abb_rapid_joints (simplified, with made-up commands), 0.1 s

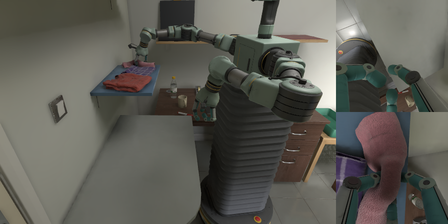R joints 106 46 -116 51 -116 81 -74, 668 -552 1165, 32 -31 -89, -56 -83 8, 26, tips 0 -24 147, 17 10 147, -17 10 147. L joints 92 65 -87 139 -126 94 49, 392 232 1115, 26 -17 -95, 97 4 25, 10, tips 0 0 146, 16 -10 108, -17 -10 108. Torso joints 496. Base. Camera 593 942 1543, -9 -87 -48, -99 11 -2
T_ROB_R: MoveAbsJ [106.4,45.7,-115.8,50.6,-115.6,81.1,-74.0], v10, fine, tool0;
T_ROB_R: g_MoveTo 26.0;
T_ROB_R: Set_thumb [0.0,-23.6,147.0];
T_ROB_R: Set_index [16.8,10.1,147.0];
T_ROB_R: Set_middle [-16.8,10.3,146.6];
T_ROB_L: MoveAbsJ [92.0,64.5,-87.5,139.3,-126.5,93.9,48.8], v10, fine, tool0;
T_ROB_L: g_MoveTo 9.8;
T_ROB_L: Set_thumb [0.0,-0.2,146.5];
T_ROB_L: Set_index [16.2,-9.6,108.2];
T_ROB_L: Set_middle [-16.9,-9.9,108.2];
Set_torso [496.3];
Set_base [0.0,0.0,0.0];

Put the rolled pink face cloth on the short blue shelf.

T_ROB_R: MoveAbsJ [105.1,43.8,-115.0,46.6,-114.9,79.6,-75.7], v200, fine, tool0;
T_ROB_R: g_MoveTo 24.7;
T_ROB_R: Set_thumb [0.0,-22.4,146.7];
T_ROB_R: Set_index [16.3,9.2,146.7];
T_ROB_R: Set_middle [-16.8,9.8,146.5];
T_ROB_L: Set_thumb [0.0,0.4,147.3];
T_ROB_L: Set_index [16.1,-9.6,107.8];
T_ROB_L: Set_middle [-16.2,-9.6,108.9];
Set_base [0.0,-0.2,0.0];
